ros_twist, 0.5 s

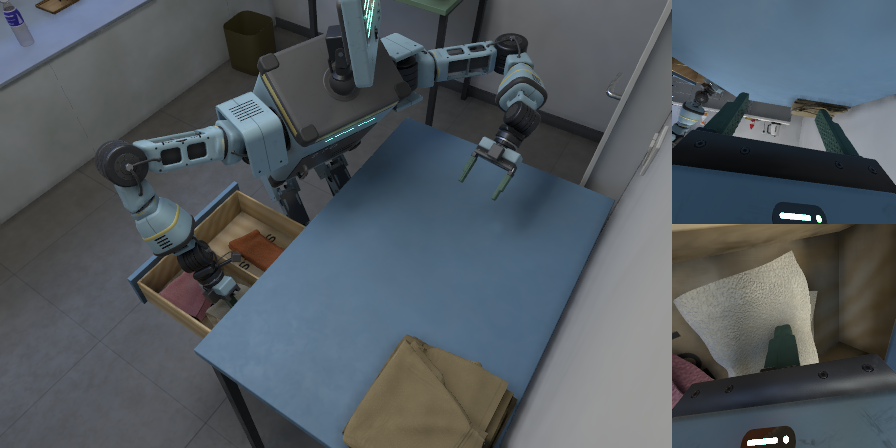R 300 -470 687, 49 20 -85, 79 30 53, 0. L 486 199 936, 19 -77 -61, 97 23 1, 90. Base. Camera 1080 -635 1962, -53 34 -77, 56 83 -3

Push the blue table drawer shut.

right_twist: {linear: {x: -0.032, y: -0.011, z: 0.056}, angular: {x: -0.02, y: 0.04, z: 0.00}}
right_gripper: {position: 0.000}
left_twist: {linear: {x: 0.000, y: 0.000, z: 0.000}, angular: {x: 0.00, y: 0.00, z: 0.00}}
left_gripper: {position: 0.090}
cmd_vel: {linear: {x: 0.000, y: 0.000}, angular: {z: 0.000}}
